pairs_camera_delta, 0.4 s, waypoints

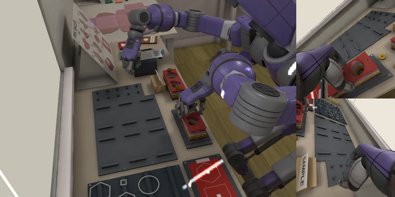R -56 -114 1150, 7 77 63, -44 59 -67, 8, tips 18 30 106, 18 64 108, 7 43 74, -10 40 66. L 148 52 955, 7 79 62, 98 -18 11, 37, tips 15 -10 125, 15 -80 126, 6 -43 69, -10 -41 62. Base. Camera 717, -7 -77 -63

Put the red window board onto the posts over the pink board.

R: grip=+1 thumb thumb_x=+0 thumb_y=+0 thumb_z=+0 index index_x=+0 index_y=+0 index_z=+0 middle middle_x=+0 middle_y=+0 middle_z=+0 ring ring_x=+0 ring_y=+0 ring_z=+0 | L: position x=+0 y=+2 z=+1 grip=-3 thumb thumb_x=+0 thumb_y=-1 thumb_z=+0 index index_x=+0 index_y=+2 index_z=+0 middle middle_x=+0 middle_y=+0 middle_z=+1 ring ring_x=+0 ring_y=+0 ring_z=+0 | base forward=+0 left=+0 turn_left=+0.0
